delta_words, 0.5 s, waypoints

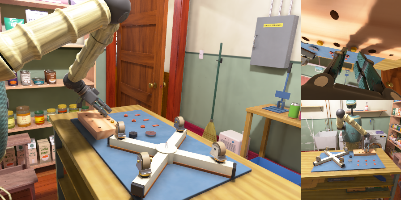R -222 361 1137, 66 71 26, -37 0 93, 31. Base. Camera 449, 1 25 97, 100 -5 0

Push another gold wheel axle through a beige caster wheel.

R left 1 down 5 away 1 B500500500
